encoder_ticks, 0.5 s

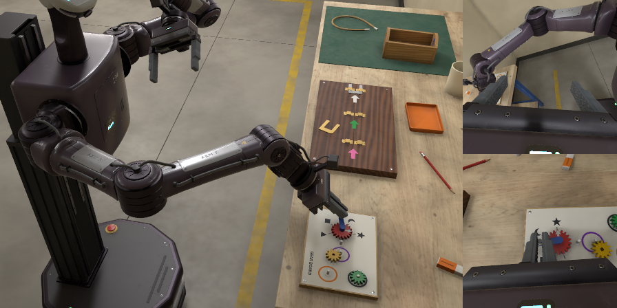R joints 95 28 -93 69 -54 -23 -59, 760 -138 900, 71 4 -70, 6 -100 1, 7. L joints 95 51 -35 134 -67 26 -87, 318 -6 1159, 19 -84 -51, -91 5 -42, 110. Torso joints 574. Camera 666 -985 1785, -16 74 -65, 98 20 0
3132,2363,995,2837,1432,1789,1380,7,3133,2625,1649,3577,1283,2343,1062,110,574

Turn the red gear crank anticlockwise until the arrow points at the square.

3132,2390,999,2884,1422,1775,1397,5,3134,2625,1650,3578,1283,2344,1063,110,574
